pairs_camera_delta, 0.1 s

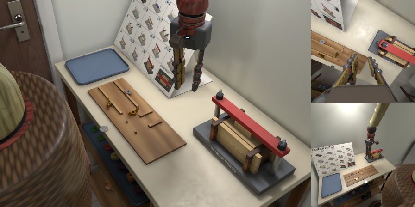R 87 -60 907, 1 76 65, 89 30 -36, 33. Camera 732, 0 -75 -66

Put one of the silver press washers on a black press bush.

position x=-48 y=+19 z=+16 rotation rx=-0.1 ry=-4.9 rz=-3.5
